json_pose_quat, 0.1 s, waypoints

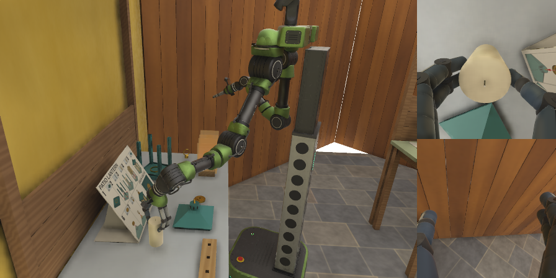R 519 -379 398, 69 -62 -37, -52 -79 33, 126, tips 0 -75 146, 12 74 147, -12 74 147. L 328 779 128, 3 14 -99, 98 -17 0, 47, tips 0 32 144, 12 -32 146, -12 -32 147. Base. Camera -240 1565 875, 38 -85 -37, -91 -41 2
{"right": {"position": [0.519, -0.379, 0.398], "rotation": [0.291, 0.815, -0.149, 0.478], "gripper": 0.126, "thumb": [0.000, -0.075, 0.146], "index": [0.012, 0.074, 0.147], "middle": [-0.012, 0.074, 0.147]}, "left": {"position": [0.328, 0.779, 0.128], "rotation": [0.043, -0.764, -0.642, -0.054], "gripper": 0.047, "thumb": [0.000, 0.032, 0.144], "index": [0.012, -0.032, 0.146], "middle": [-0.012, -0.032, 0.147]}, "base": [0.000, 0.000, 0.000]}

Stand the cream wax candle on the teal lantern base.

{"right": {"position": [0.520, -0.380, 0.398], "rotation": [0.290, 0.815, -0.150, 0.478]}, "left": {"position": [0.332, 0.770, 0.148], "rotation": [0.047, -0.761, -0.645, -0.051], "gripper": 0.033, "thumb": [0.000, -0.005, 0.129], "index": [0.012, 0.000, 0.136], "middle": [-0.012, -0.002, 0.136]}}
